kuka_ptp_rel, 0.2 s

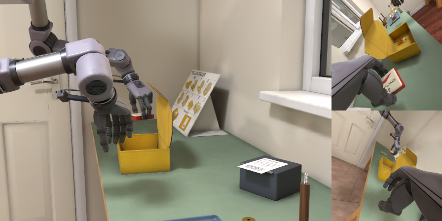R joints -14 8 116 52 -90 -72, 316 -168 946, 2 15 -99, 17 97 15, 35, tips 15 22 124, 23 72 125, 5 72 125, -13 72 122, -34 73 109. L joints -16 39 102 64 -55 -61, 373 394 918, 12 8 -99, -57 82 0, 51, tips 15 -13 124, 23 -78 125, 5 -79 125, -12 -43 56, -28 -40 51. Torso joints 725. Base. Camera 444 -1125 1180, 2 99 -16, 100 -2 -1

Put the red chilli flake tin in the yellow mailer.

R: PTP_REL {A1 0.03, A2 0.09, A3 -0.01, A4 0.06, A5 0.02, A6 0.03}
R: GRIP(35.3)
L: PTP_REL {A1 0.34, A2 -5.98, A3 3.87, A4 -4.43, A5 -6.26, A6 -2.63}
L: GRIP(35.6)
